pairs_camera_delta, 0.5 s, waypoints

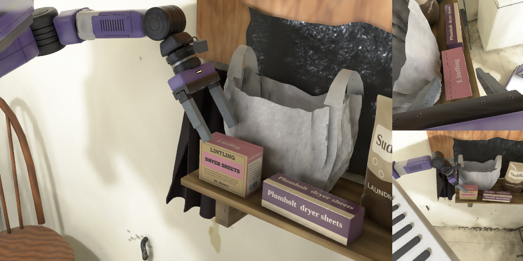R 50 -4 1140, 46 89 2, -62 33 -71, 82. Camera 570, 2 -92 -39

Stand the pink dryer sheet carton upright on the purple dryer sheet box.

position x=+26 y=+46 z=+1 rotation rx=-0.2 ry=+0.3 rz=+0.4 grip=-3
